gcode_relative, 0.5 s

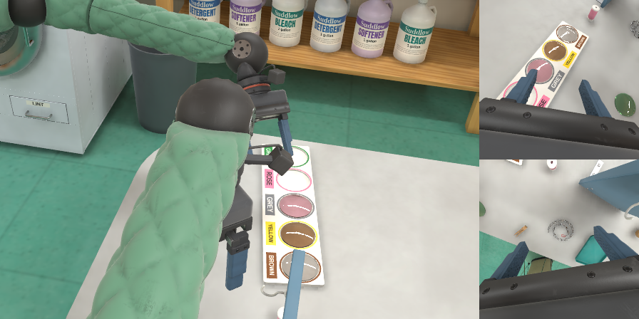R 613 -415 254, 0 0 -100, 0 -100 0, 110. L 900 -132 105, -14 -74 -66, -98 18 1, 71. Camera 339 -894 852, 42 65 -63, 86 -51 5

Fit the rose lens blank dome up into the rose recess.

T1 G91 G1 X-0.1 Y-0.2 Z-0.2
T2 G91 G1 X27.1 Y-44.4 Z-43.1 A-6.7 B0.9 C11.1 S71.0
